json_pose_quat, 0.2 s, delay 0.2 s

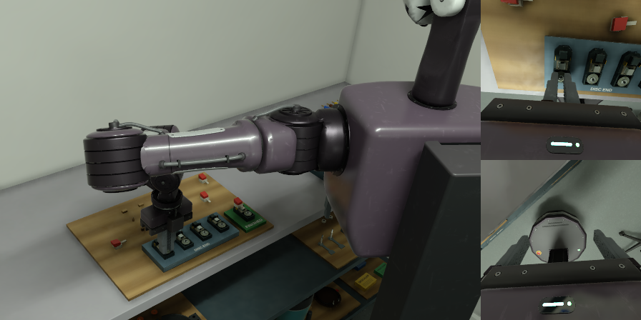R 370 -58 41, 0 0 -100, 0 -100 0, 110. L 251 435 50, 0 0 -100, 52 -85 0, 9. Base. Camera -682 472 888, 83 -17 -53, -15 -99 8
{"right": {"position": [0.370, -0.058, 0.041], "rotation": [0.001, 1.000, 0.000, -0.001], "gripper": 0.110}, "left": {"position": [0.251, 0.435, 0.050], "rotation": [0.000, 0.962, 0.272, -0.002], "gripper": 0.009}, "base": [0.000, 0.000, 0.000]}

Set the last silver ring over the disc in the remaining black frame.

{"left": {"position": [0.251, 0.435, 0.053], "rotation": [-0.002, 0.962, 0.272, 0.000], "gripper": 0.008}}
